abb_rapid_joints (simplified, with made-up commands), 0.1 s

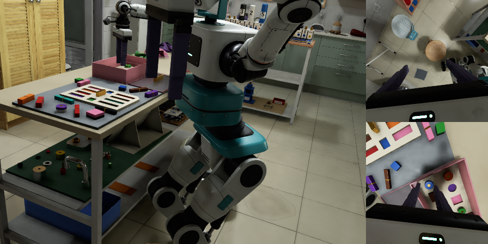R joints 74 114 -68 111 -81 95 -12, 244 -562 110, 0 0 -100, 17 -99 0, 45. L joints -13 132 22 75 129 -103 2, 405 472 325, 0 0 -100, 0 -100 0, 128. Torso joints 257. Base. Camera 629 1069 508, -39 -84 -38, -92 38 10
T_ROB_R: MoveAbsJ [74.5,114.1,-67.7,110.5,-81.3,95.1,-11.6], v10, fine, tool0;
T_ROB_R: g_MoveTo 44.9;
T_ROB_L: MoveAbsJ [-13.1,131.5,21.8,74.8,128.5,-103.2,2.5], v10, fine, tool0;
T_ROB_L: g_MoveTo 128.0;
Set_torso [256.6];
Set_base [0.0,0.0,0.0];

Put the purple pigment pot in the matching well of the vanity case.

T_ROB_R: MoveAbsJ [73.6,109.4,-63.6,112.1,-80.7,98.1,-5.1], v200, fine, tool0;
T_ROB_R: g_MoveTo 52.9;
Set_base [-0.3,0.1,0.0];
